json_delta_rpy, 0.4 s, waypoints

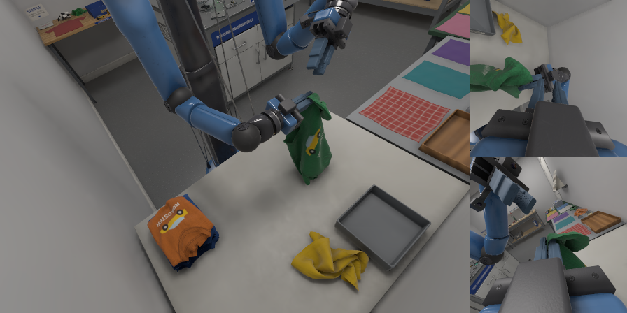R 465 49 361, 5 100 -3, 94 -6 -33, 6. L 467 62 452, 29 -80 -53, -26 -60 76, 20. Base. Camera 790 -385 796, -56 28 -78, 61 78 -16

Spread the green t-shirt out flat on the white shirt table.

{"right": {"position": {"x": -0.3, "y": -0.1, "z": 0.5}, "rotation": {"roll": 0.0, "pitch": -0.1, "yaw": 0.0}, "grip": 0.05}, "left": {"position": {"x": -0.7, "y": 0.2, "z": -0.3}, "rotation": {"roll": 0.0, "pitch": -0.1, "yaw": 0.0}, "grip": 0.43}, "base": {"forward": 0.0, "left": -0.1, "turn_left": 0.0}}
